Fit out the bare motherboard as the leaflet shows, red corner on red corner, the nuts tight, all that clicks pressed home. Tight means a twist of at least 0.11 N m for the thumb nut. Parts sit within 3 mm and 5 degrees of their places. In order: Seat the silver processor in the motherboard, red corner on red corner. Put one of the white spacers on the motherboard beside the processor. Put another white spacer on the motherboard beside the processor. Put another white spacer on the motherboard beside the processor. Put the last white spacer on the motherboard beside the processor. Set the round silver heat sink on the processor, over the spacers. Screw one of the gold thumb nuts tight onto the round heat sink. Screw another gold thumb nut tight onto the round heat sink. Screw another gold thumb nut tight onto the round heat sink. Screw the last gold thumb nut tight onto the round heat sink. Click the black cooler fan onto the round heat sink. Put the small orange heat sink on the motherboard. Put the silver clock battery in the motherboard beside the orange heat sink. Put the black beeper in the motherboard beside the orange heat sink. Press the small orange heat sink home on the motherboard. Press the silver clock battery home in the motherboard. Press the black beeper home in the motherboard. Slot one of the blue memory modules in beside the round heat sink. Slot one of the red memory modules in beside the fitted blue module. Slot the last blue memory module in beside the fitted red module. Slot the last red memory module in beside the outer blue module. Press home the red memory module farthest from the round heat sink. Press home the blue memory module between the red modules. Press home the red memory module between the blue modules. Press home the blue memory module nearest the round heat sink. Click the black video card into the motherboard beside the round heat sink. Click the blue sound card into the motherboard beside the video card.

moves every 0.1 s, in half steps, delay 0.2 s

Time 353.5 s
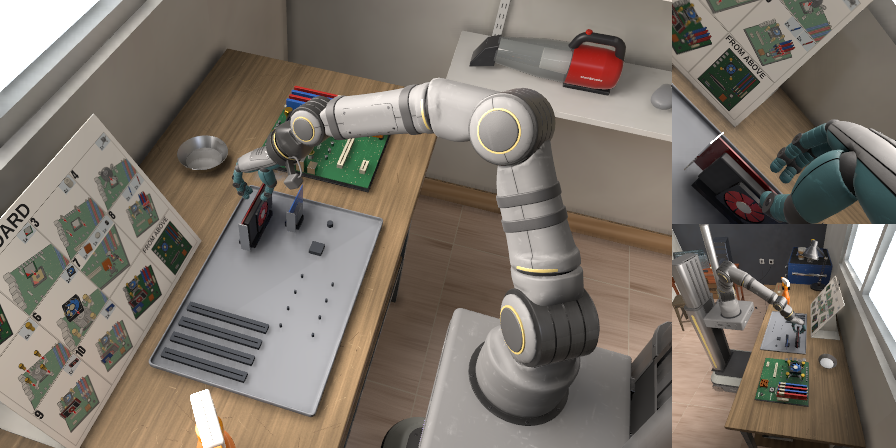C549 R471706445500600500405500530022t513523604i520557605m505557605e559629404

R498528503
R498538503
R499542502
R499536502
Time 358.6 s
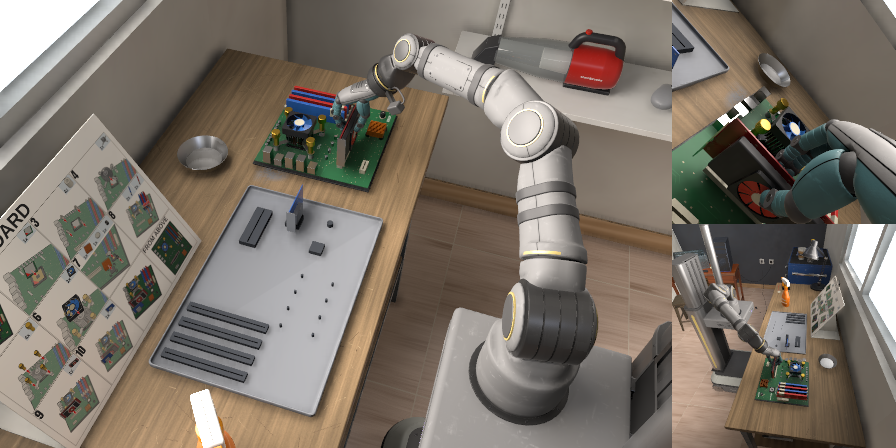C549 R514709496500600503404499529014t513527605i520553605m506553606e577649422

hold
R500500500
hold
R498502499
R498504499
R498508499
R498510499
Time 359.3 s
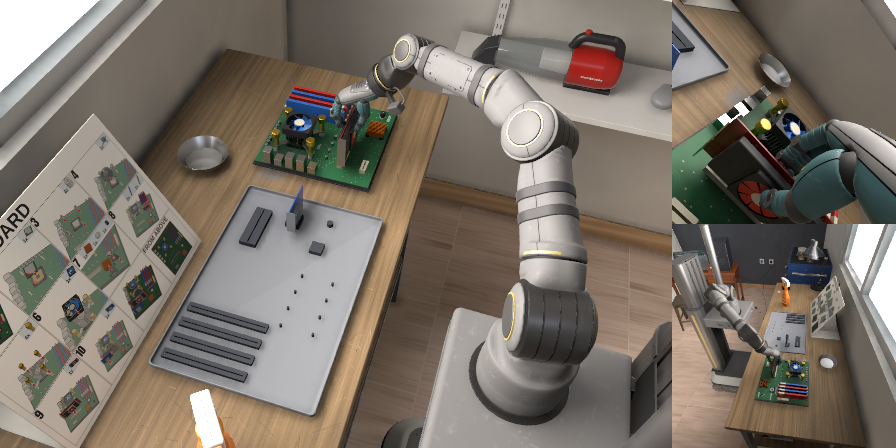C549 R514709496500600503404499529014t513527605i520553605m506553606e577649422

R499514497
R501514498
R501512498
R500510500
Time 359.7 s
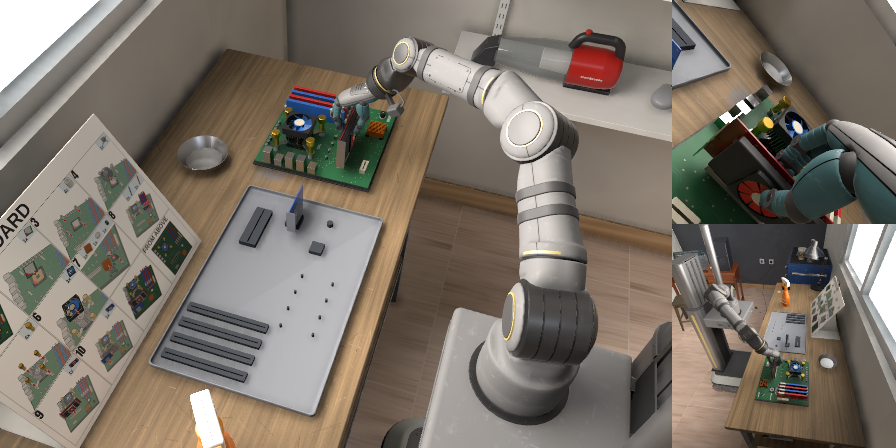C549 R514710496500600503404499529014t513527605i520553605m506553606e577650423

hold
hold
R497510501498498496500t501517494i500494498m499491497
R496512500497498493500t503526488i499489496m498487494
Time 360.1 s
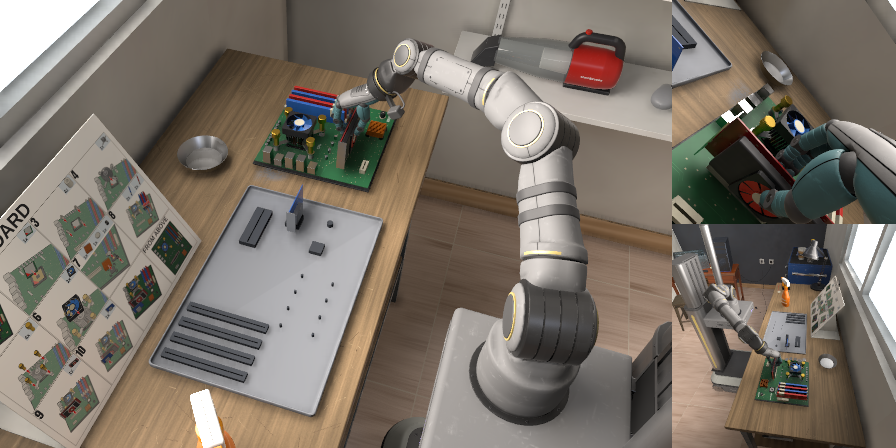C549 R514711496500600504404499529014t513527605i520553605m506553605e578650423

R496518500t504531485i498487495m498484493
R496524500
R498530499
R498536499i498487495m501486493
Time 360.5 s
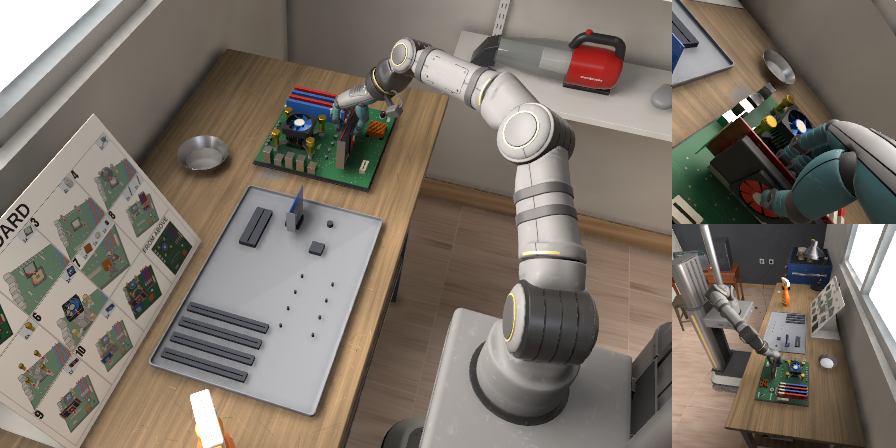C549 R514711496502600503404501528012t512527604i520553605m503552605e576651423

R498540499i498486495m502485493
R498540499
R498540499
R500532500
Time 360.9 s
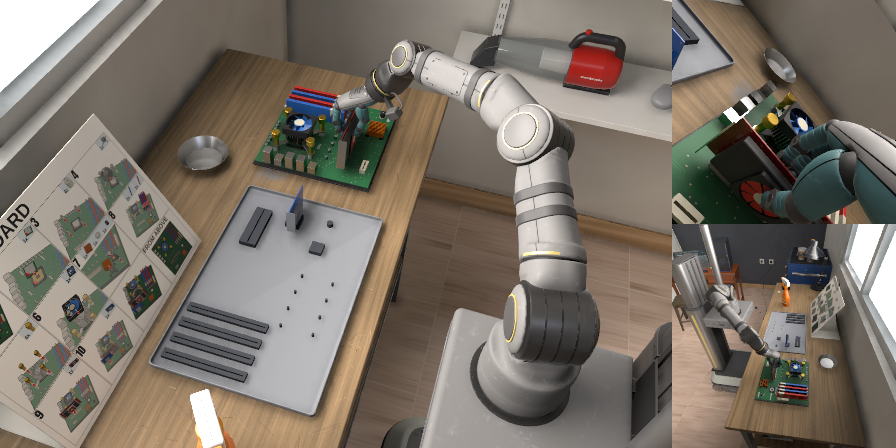C549 R514713496502600503404501529012t512527604i520552604m505552604e576651423

R500524500
R500514500
R500504500
R498498499
R498498499
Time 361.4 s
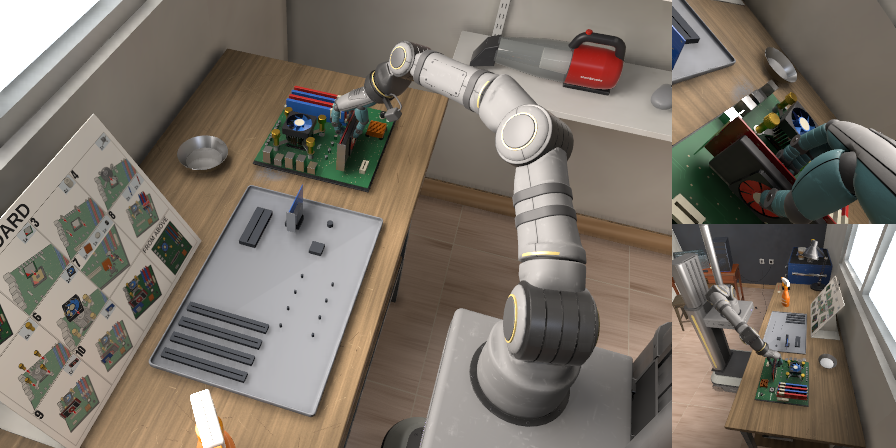C549 R513713496502600503404501529012t513527604i520552604m507552604e576651423

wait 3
Rt502517494i499493498m499492497
Rt501500500i500499500m500499500
Rt500499500i500501500m500501500
Rt500499500i500502500m500501500
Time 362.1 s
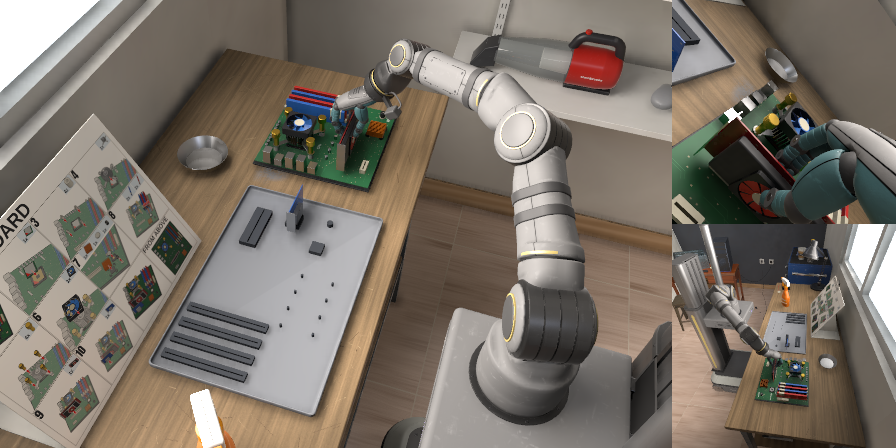C549 R513712496503600502404502528013t513527604i520552605m507552605e576651423

Rt500499500i500502500m500502500
Rt500498500i500503500m500503500
R500500500t500497500i500503500m500504500
Ri500501500
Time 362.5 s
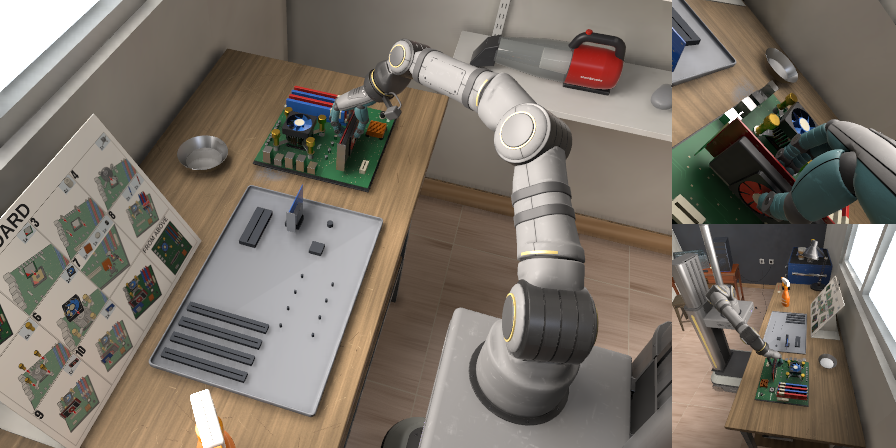C549 R513712496503600502404502528018t513524605i521555605m507554605e576651423

Rt500498500m499501500
Ri499500500
Rm499500500
R500496500i500501501
R500488500
R500476500i500501500
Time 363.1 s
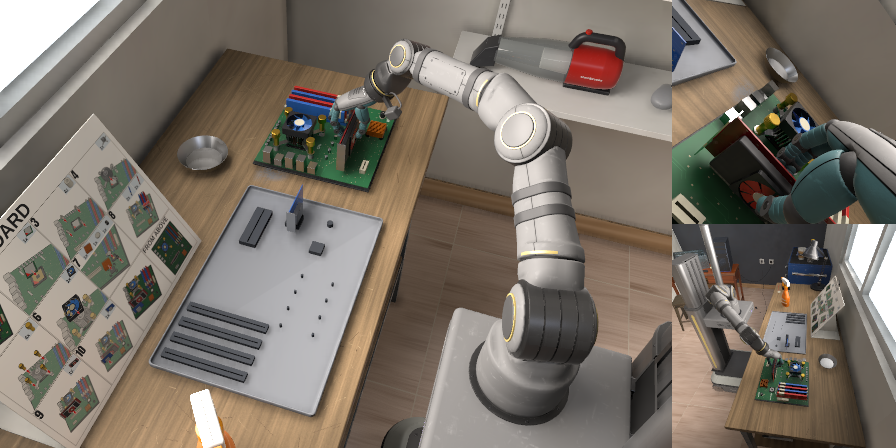C549 R514712496503600502404502528024t513521605i520556605m506557605e576651423

R498466499
R498462499
R498466499
hold
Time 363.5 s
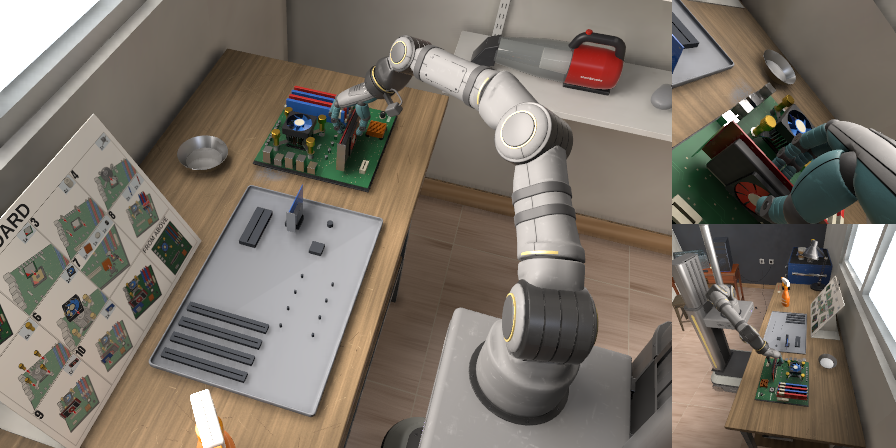C549 R514710496503600502404502528024t513521605i520558605m506558605e576650423

hold
hold
hold
hold
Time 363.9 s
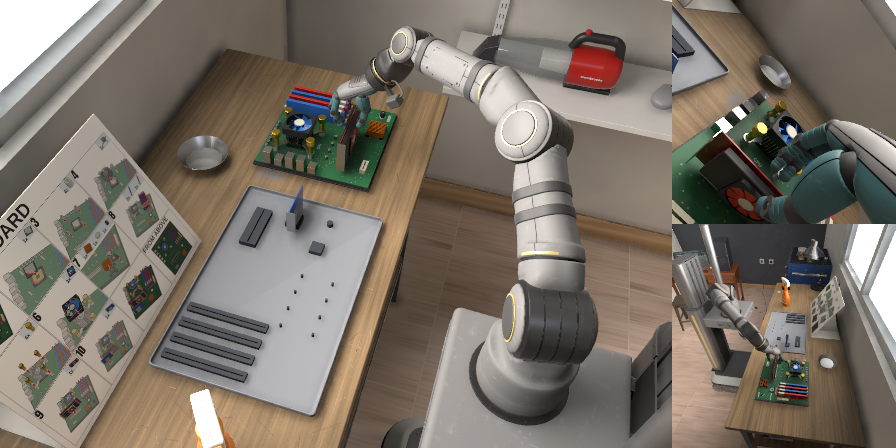C549 R514706496503600502404502528024t513521605i520558605m506558605e575649422

R490482482t500505500i500496500m500496500
R477466461499500502500
R455458422500500504500t500502500i501500500m500499500
R437462388499500506500t501509497i500496499m499495498e522422448
R422476361500502507500t500501500i500498500m500499500e518416439
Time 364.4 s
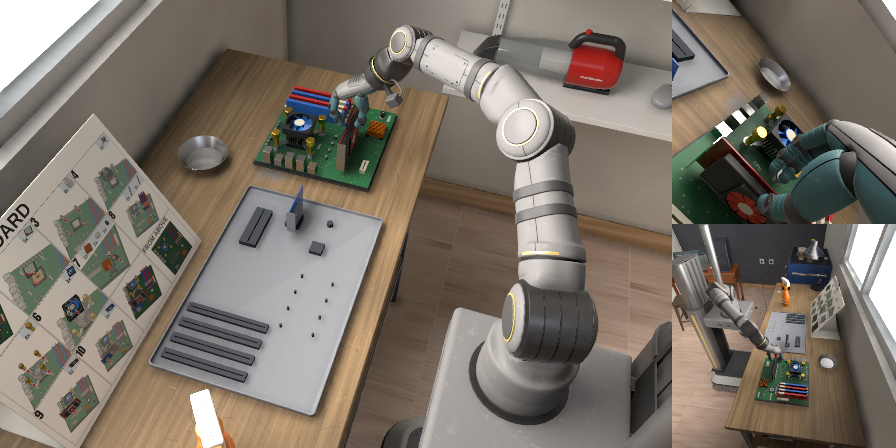C549 R512704494503600502404502528018t513524605i520555605m506555605e576647421

R416488348500502507500t500507498i499496499m500496499
R418502349499502509500t501515495i499493498m500493497
R421514355499500509500t500497501i500501501m500501501
R428532371
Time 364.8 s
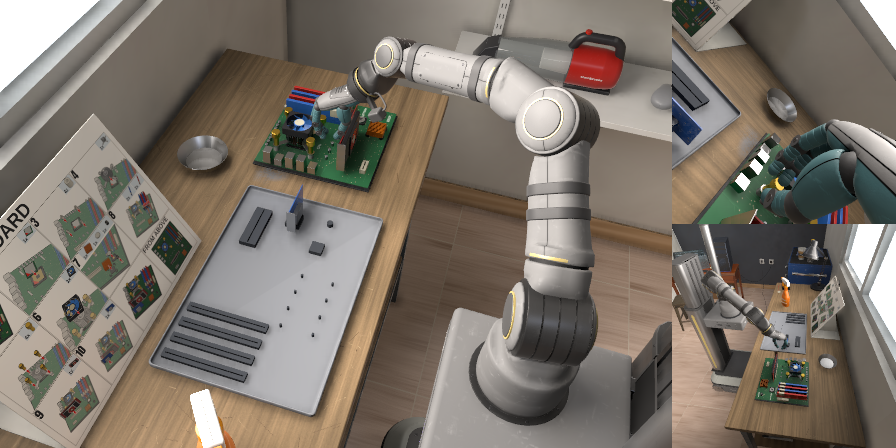C549 R504699479500600502404499529012t513528604i520553605m505552605e578635413

R438546389499500506500m500505502
R455556420i500501500
R472556449
R486542473
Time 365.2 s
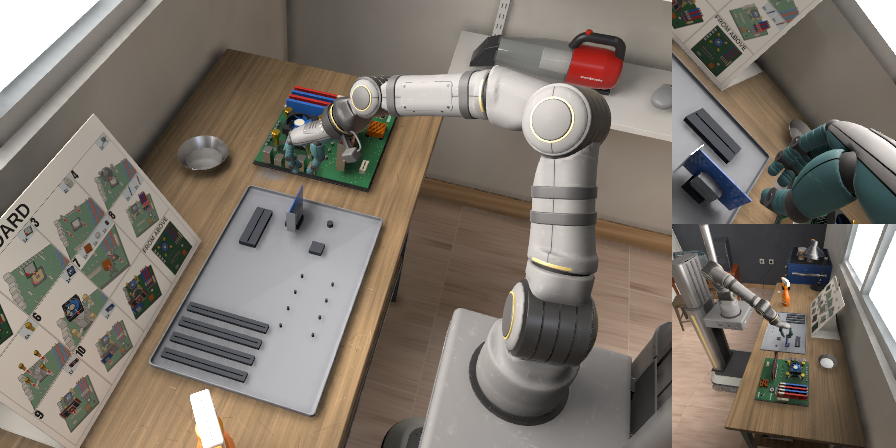C549 R491702456495600503405495529013t513527604i520553606m505553605e576627405

hold
R498510496
hold
hold
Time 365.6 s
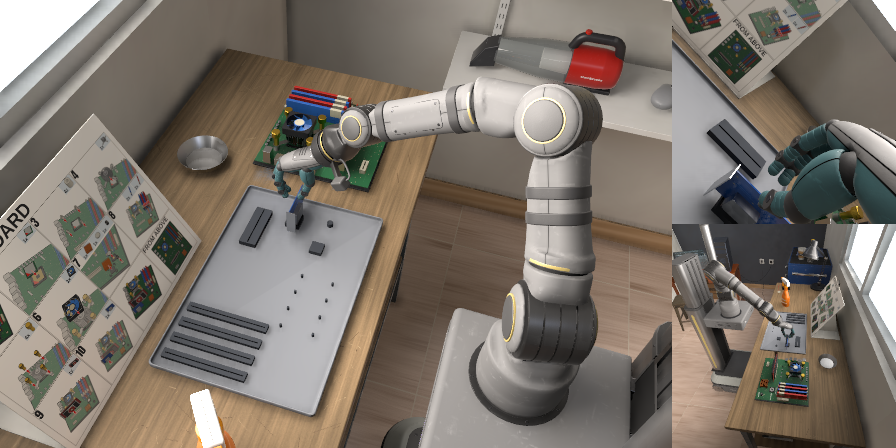C549 R487709450494600502405494530015t513526605i520553605m505553605e573627406

hold
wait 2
R499520502501500503500
R499536502
R499542502
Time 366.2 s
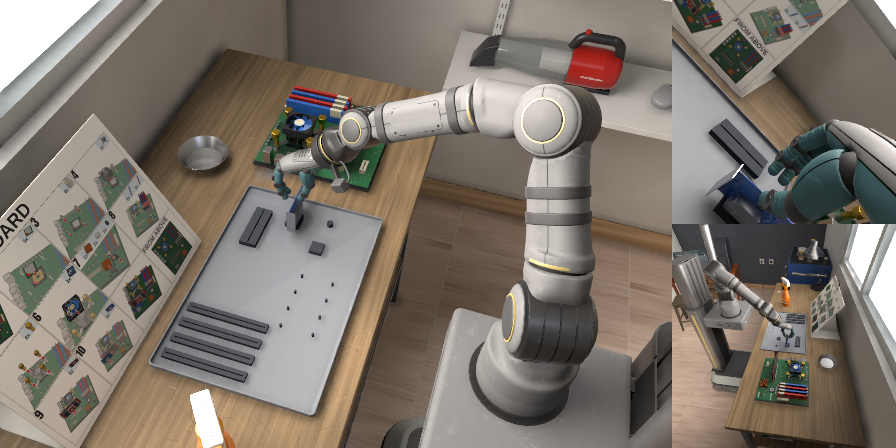C549 R487710449494600502405494529015t513526605i520553605m505553605e573628406

R499534502
hold
hold
hold
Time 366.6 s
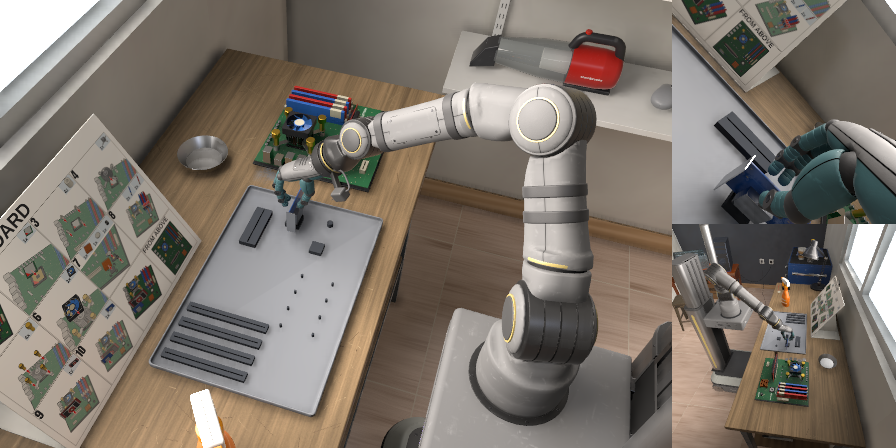C549 R487715450493600502405492529015t513526605i520553605m505553605e573630408

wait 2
Rt500506500i500495500m500495500
hold
Rt500506500i500495500m500495500
Rt500505500i500495500m500494500
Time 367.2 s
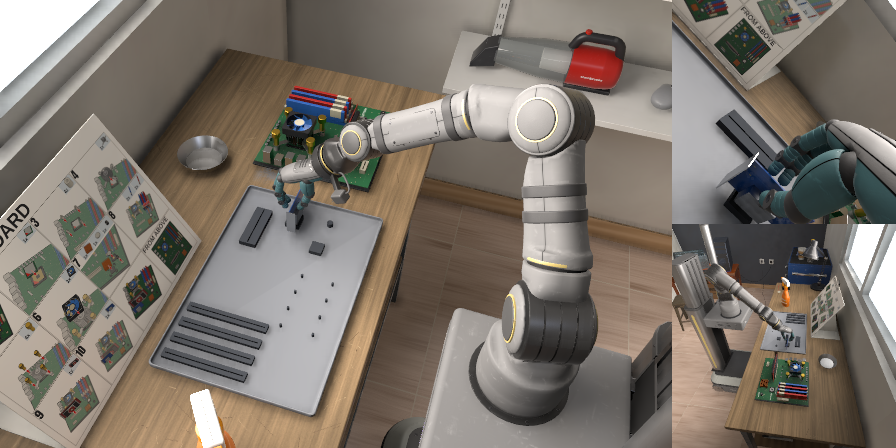C549 R487716450493600502405492529013t513527605i520552605m505552605e573630409

Rt500505500i500495500m500495500
Rt500505500i500494500m500494500
Rt501514494i498493497m499494496
Rt504532481i496485492m498486490
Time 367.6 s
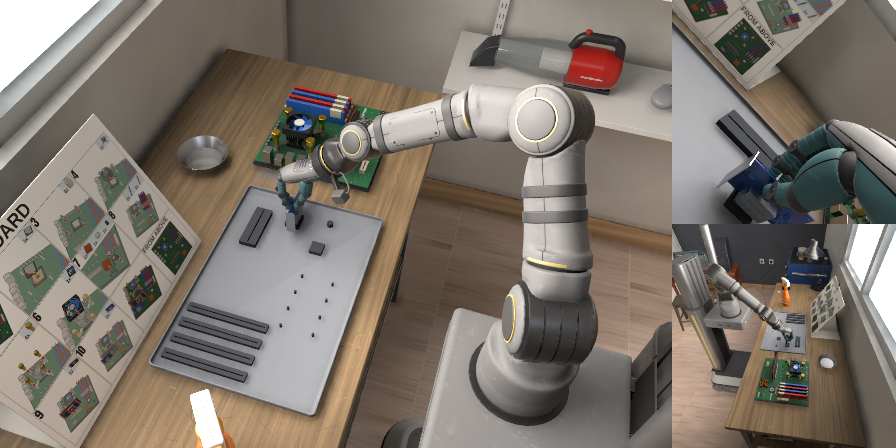C549 R487716450493600502405492529001t513533605i520546606m505546606e573630409

R500494500t508543465i494478486m498479484
R500480500t508542465i495477485m498479484
R512464503t508541466i494475485m497478484
R537452508
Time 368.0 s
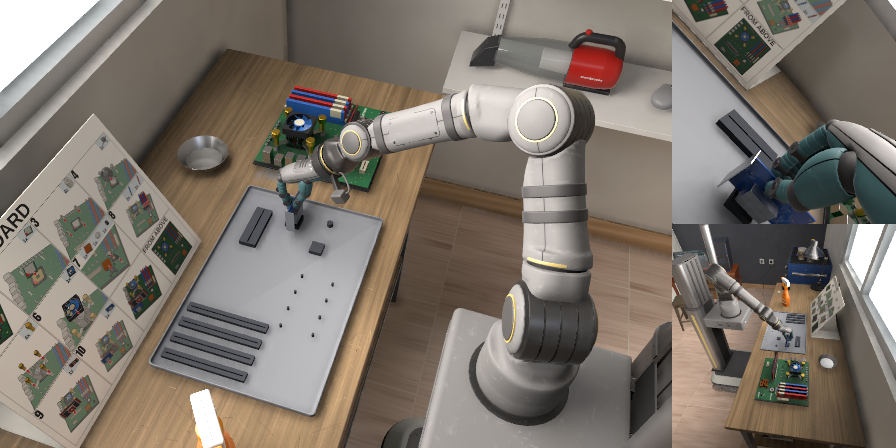C549 R487716450493600502405492529000t513537604i519544605m506544605e573630409

R576452517t507541467
R616460527
R647472539
R663482551
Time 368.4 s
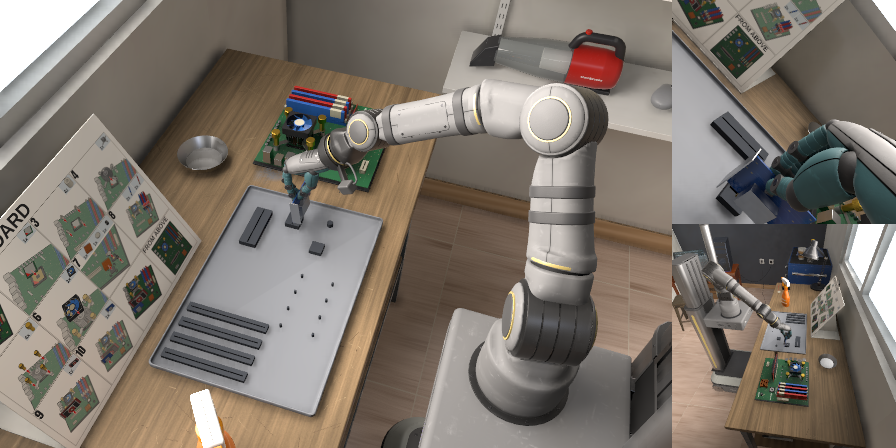C549 R491710451493600503405492530000t514537603i520545605m505544605e577628406

R653486572
R625488602
R580490627
R533498641
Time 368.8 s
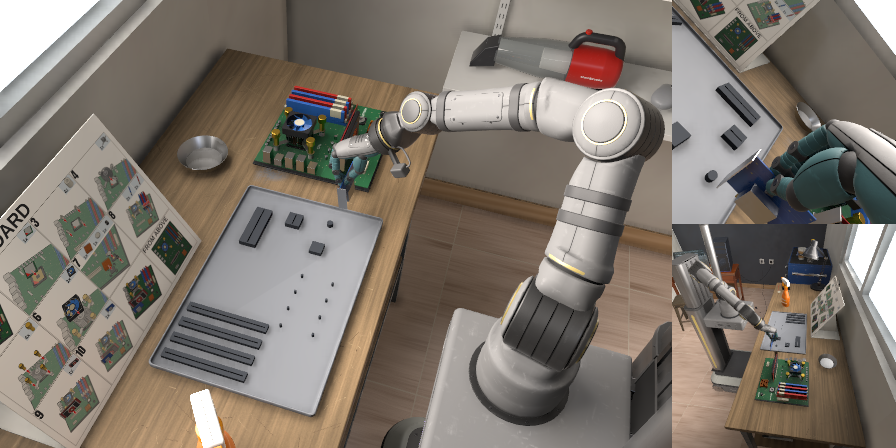C549 R514707457493600503405492529000t513537603i520545605m505544605e594628403

R501512627501500498500
R488526595
R488530560
hold
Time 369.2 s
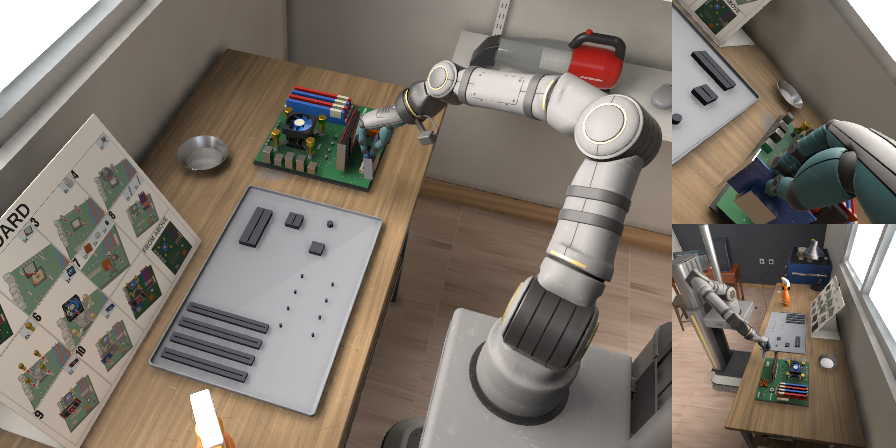C549 R523706477492600502405492529000t513537603i520545605m505544605e596637411

R495512513
hold
hold
hold
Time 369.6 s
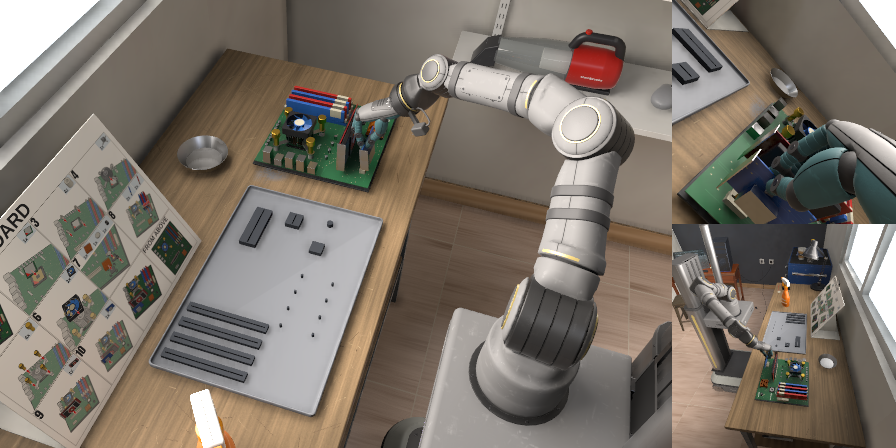C549 R522709484493600502405492529000t513537603i520545605m505544605e593642416

hold
R500500500500498507500
R503502499502494513500
R504504500501492517500
R503504499501492517500
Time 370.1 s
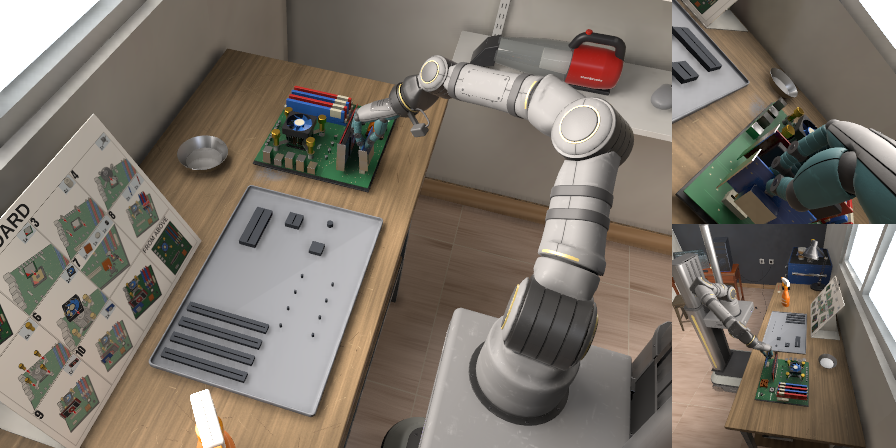C549 R521710484492600503405491529000t513537603i520545605m505544605e593643416

R503502499502496513500
hold
hold
Rt507540468i493475484
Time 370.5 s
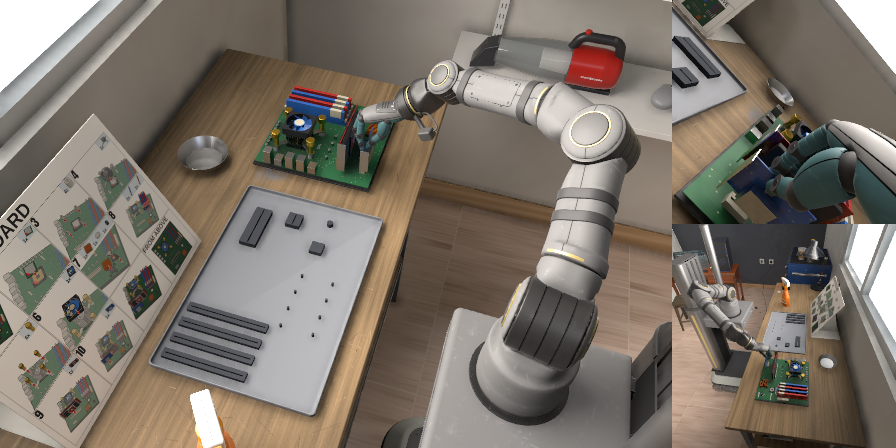C549 R522710484484599503405484526000t513537603i520545605m505544605e597647417

hold
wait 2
R500502500501498503500
R500504500
R500506500
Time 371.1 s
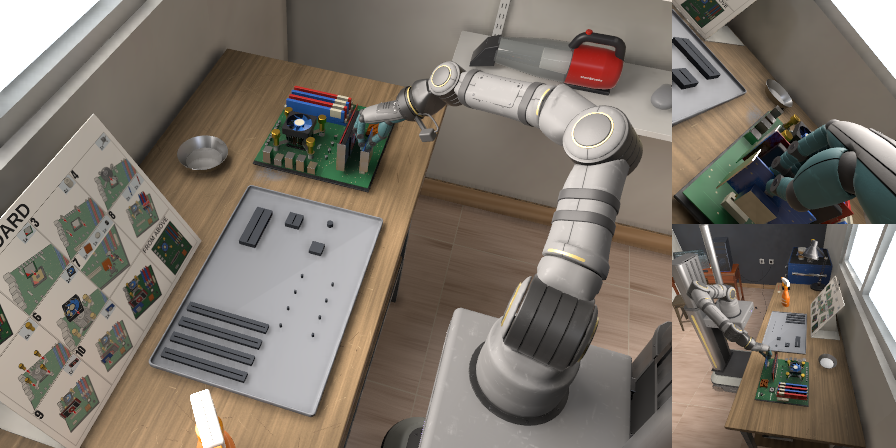C549 R522710484483598504405482525000t513537603i520544605m505544605e598647417

R500508500500500500500
R498510499
R498512499
R497512501
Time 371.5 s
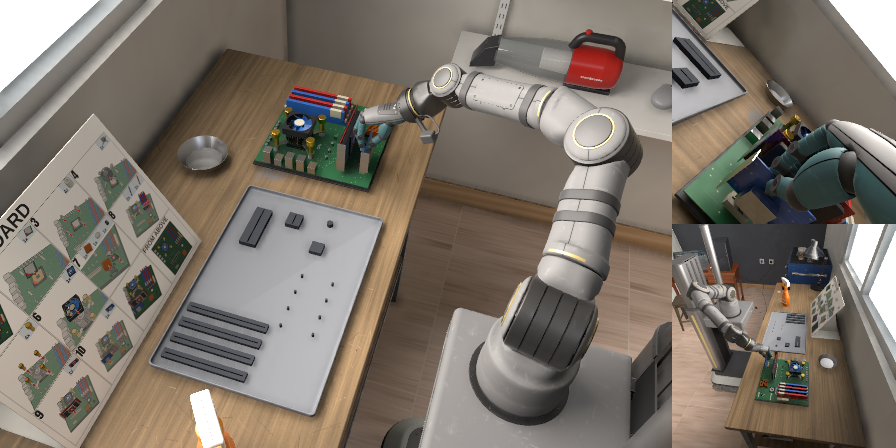C549 R522711484481598504405481525000t513537603i520544605m505544605e598648417

hold
hold
R498508499
hold
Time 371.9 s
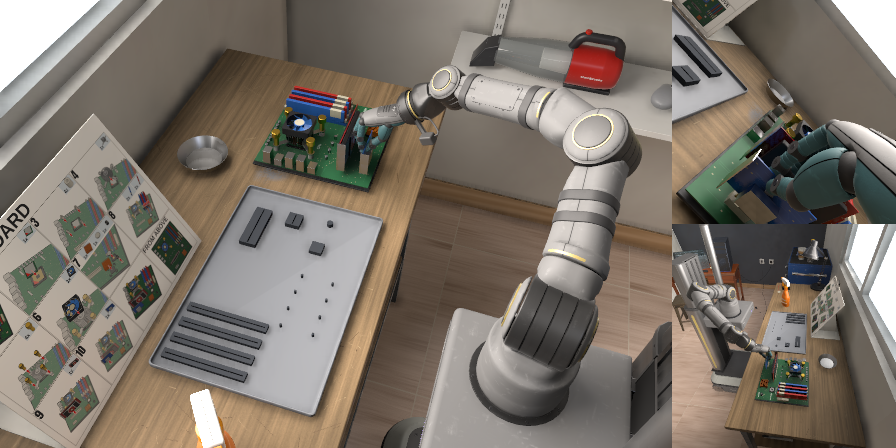C549 R522712484481598504405481525000t513537603i520544605m505544605e598649417

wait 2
R500510500
R500512500498502499500
R500520500
R500526500
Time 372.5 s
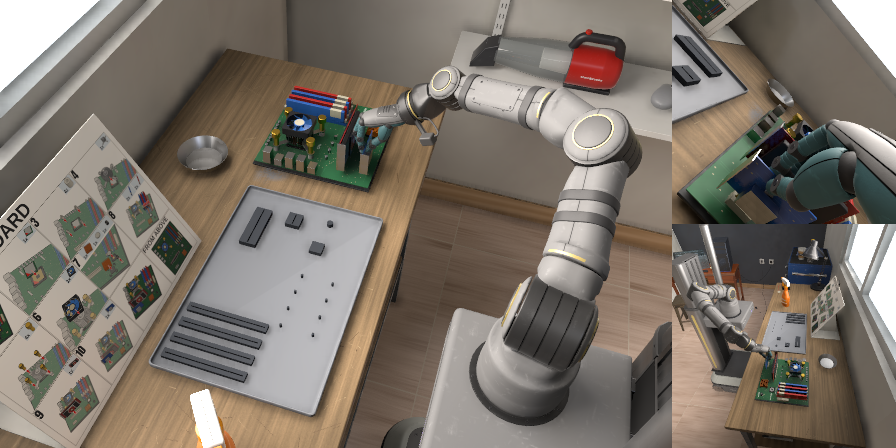C549 R522712484481598504405481525000t513537603i520544605m505544605e598649417

R500532500
R499534502t508541466i493476485
R499532502
hold
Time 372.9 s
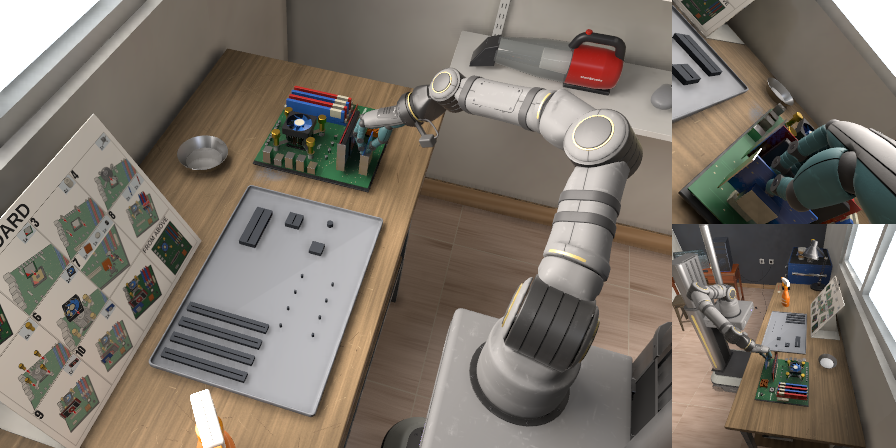C549 R522713484481598504405481526000t513538603i520545605m505544605e598649418

R498518499
R498510499
R498506499
R498502499
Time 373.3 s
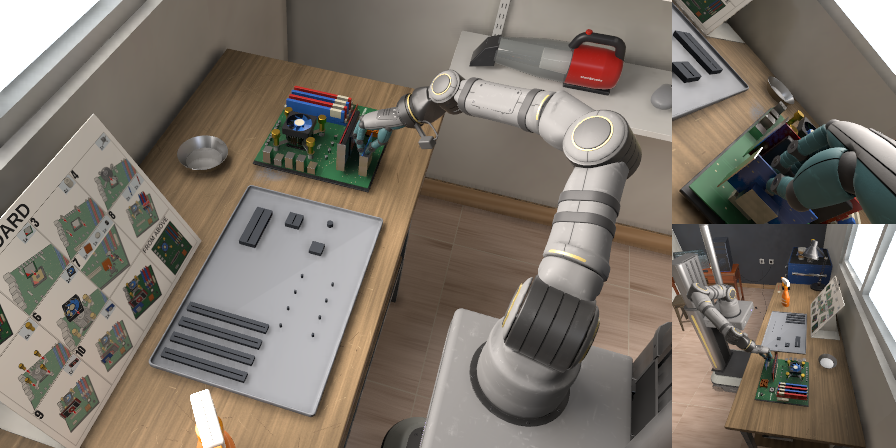C549 R522714485481598504405481526000t514538603i520545605m505545605e598650418

hold
R500502500
hold
hold
R498502499
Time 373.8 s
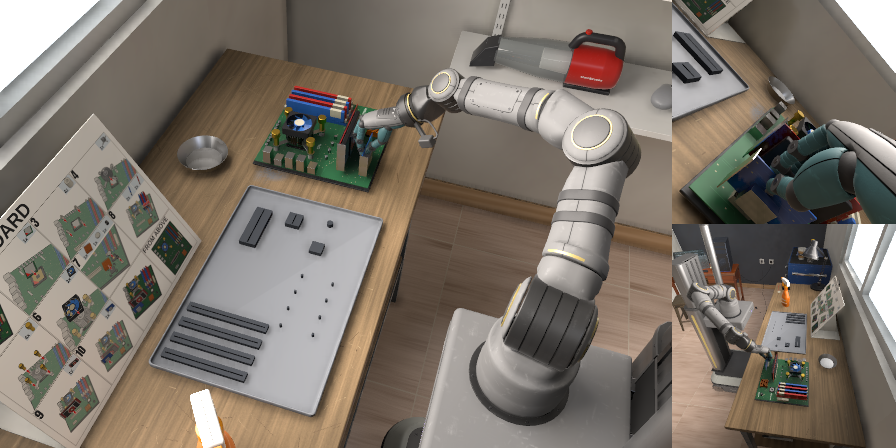C549 R522714485482598503405481526000t514538603i520545605m505545605e598649418

hold
Rt505533478i495481490m498482489
Rt501513495i498493498m499493497
Rt500499500i500501500m500501500
Rt500499500
Rt500499499i500502499m500501499
Rt500499499i500502499m500502499
Rt500494500i500505500m500505500
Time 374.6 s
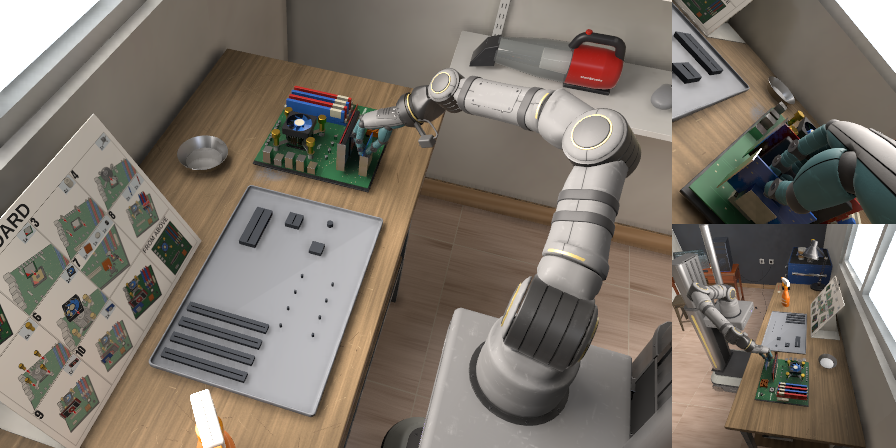C549 R522714484482598503405481526000t513535604i520547606m505547605e598649418

Rt500492501i500505500m500507500
Ri500503500m500504500
Rm500501500
R500500500
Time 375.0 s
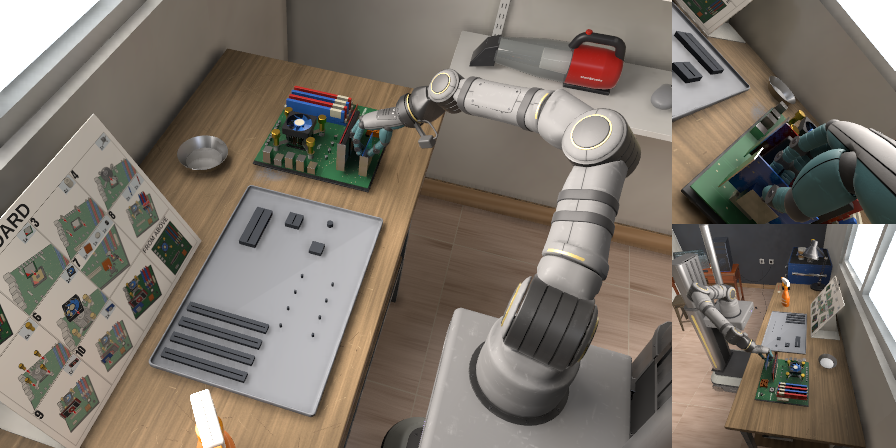C549 R522714484482598503405482526010t513529604i520552605m505552605e598649418

R503498499t499499500
R505494499
R505482499
R504472498
R501474498
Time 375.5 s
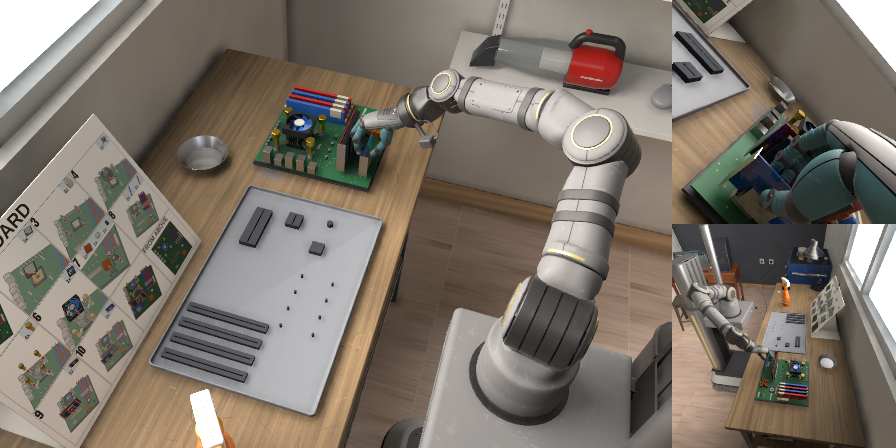C549 R522714484482598503405482526013t513527604i520552605m505552605e599649417

hold
hold
hold
hold
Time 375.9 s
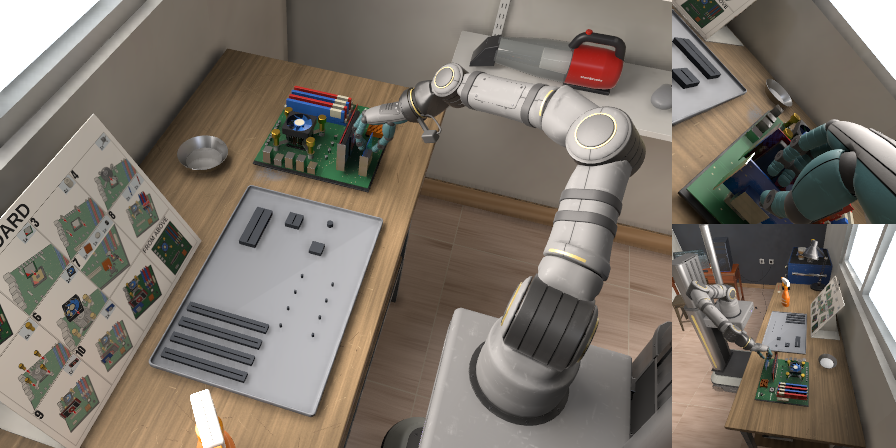C549 R523711484482598503405482526013t512527604i520552605m505552605e599647416

R508474498500502500500t500496500i500504500m500504500
R521446492500508500500t500491500i500509500m500509500
R547408484500516500500t500486500i500514500m500514500
R571384475500526500500t500483500i500516500m500517500e536422419
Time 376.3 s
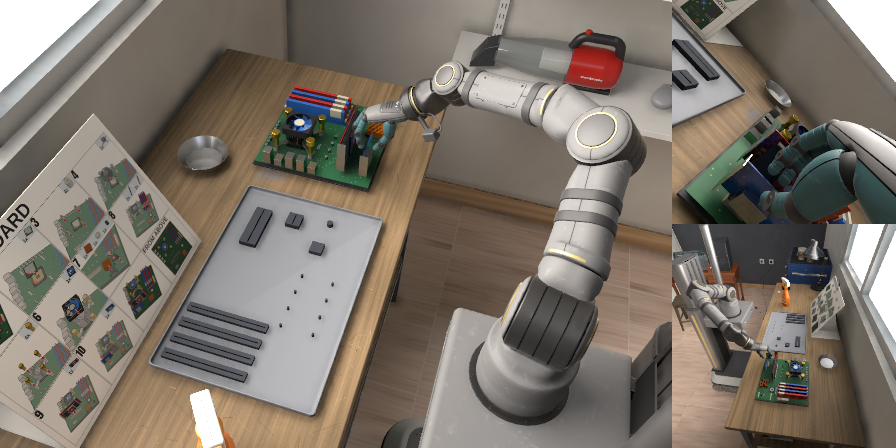C549 R523709484482598503405482526017t512525604i520554605m505554605e599647416

R591368468500532500500t500484500i500515500m500515500
R600366464498536499500
R600376464498536499500
R594394467498534499500
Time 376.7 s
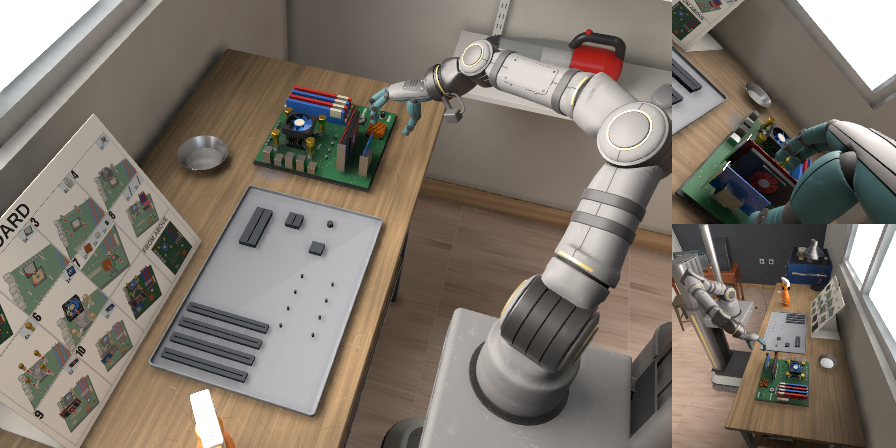C549 R534692481482598506410481538054t512506604i520573605m505573605e604636406

R576428473498528499500
R557462478498520499500
R534486485498512499500
hold
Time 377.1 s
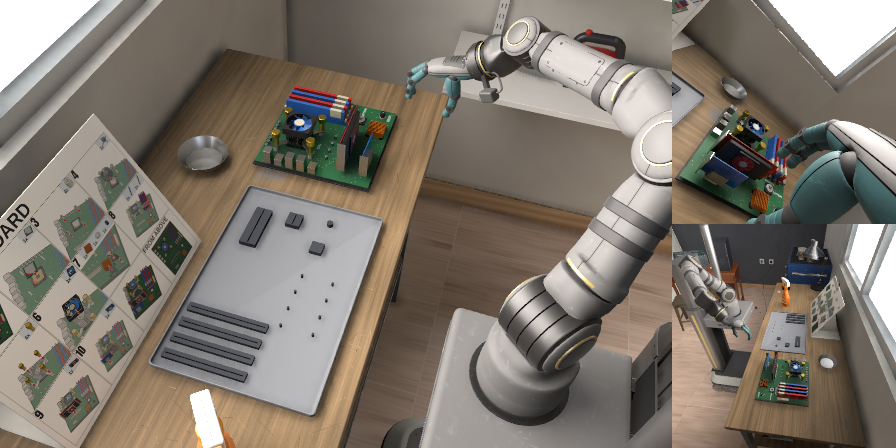C549 R548676476484598509417481553060t512503604i520576605m505576605e606625389

hold
hold
R499500502
hold
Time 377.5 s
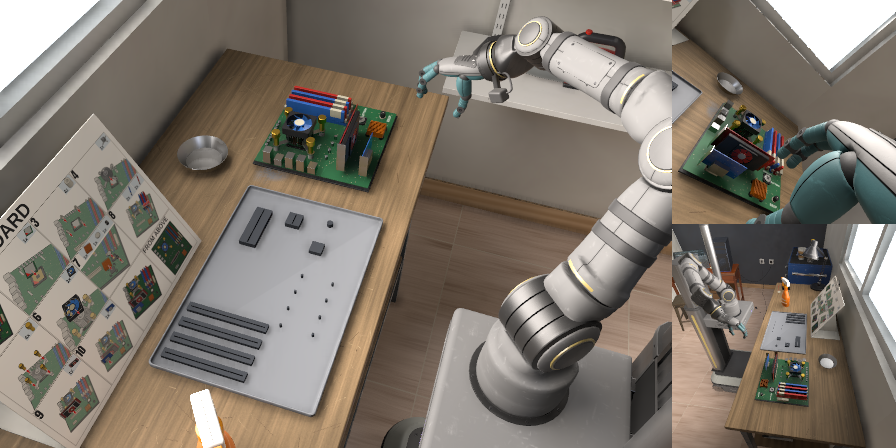C549 R551675475484598509419482556060t512503604i520576605m505576605e606623385

hold
hold
hold
hold
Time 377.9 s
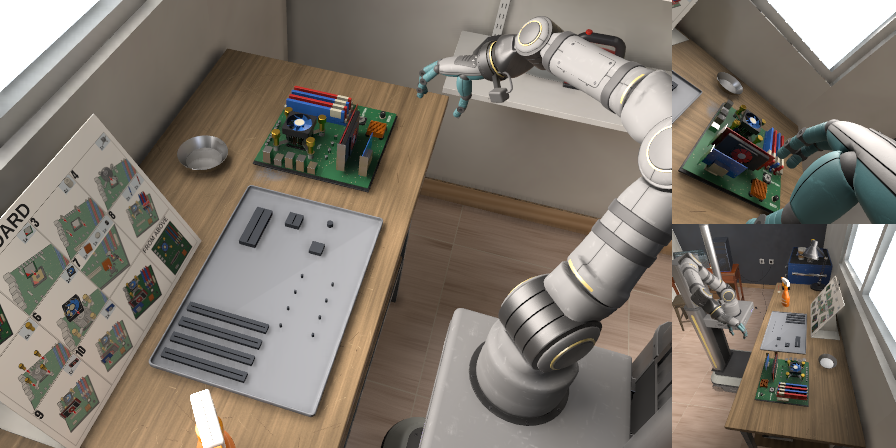C549 R552675475484598509419482556060t512503604i520576605m505576605e606623385

hold
hold
hold
hold
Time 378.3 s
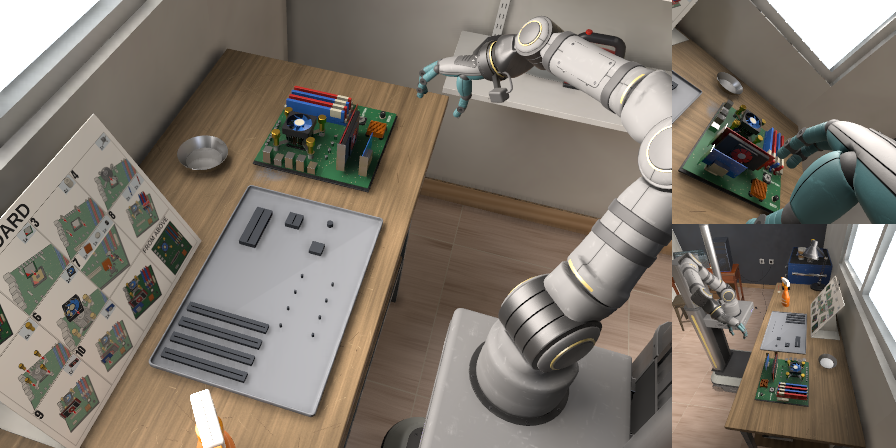C549 R552675475484598509419482556060t512503604i520576605m505576605e606623385

done
